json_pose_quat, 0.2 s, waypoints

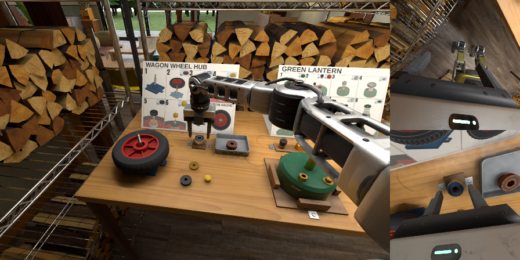R 594 -264 55, 0 0 -100, -52 -85 0, 60. L 257 225 311, 0 0 -100, 0 -100 0, 110. Base. Head -24 37. Camera 119 -35 474, 73 -32 -60, -40 -91 0
{"right": {"position": [0.594, -0.264, 0.055], "rotation": [0.001, -0.963, 0.270, 0.000], "gripper": 0.060}, "left": {"position": [0.257, 0.225, 0.311], "rotation": [0.000, 1.000, 0.000, 0.000], "gripper": 0.110}, "base": [0.000, 0.000, 0.000], "head": [-0.417, 0.647]}

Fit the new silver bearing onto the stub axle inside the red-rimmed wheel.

{"right": {"position": [0.594, -0.264, 0.040], "rotation": [0.000, -0.963, 0.271, -0.001]}}
